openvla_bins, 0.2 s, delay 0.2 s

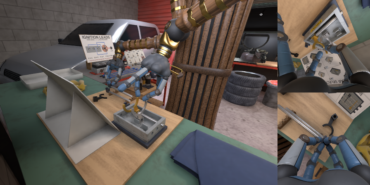R -190 -65 873, -22 96 -16, -74 -6 67, 25, tips 0 -21 178, 16 -2 175, 2 23 179, -9 0 176. L 14 12 539, -44 87 21, 72 48 -50, 15, tips 0 17 179, 146 0 157, 0 -18 179, -146 0 157. Base. Camera 395, 3 -91 -42

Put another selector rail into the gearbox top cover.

112 143 95 132 127 122 13 128 129 128 129 129 128 127 128 128 128 128 128 135 114 138 139 118 149 20 128 128 128 128 128 128 128 128 128 128 128 128 128 128 128
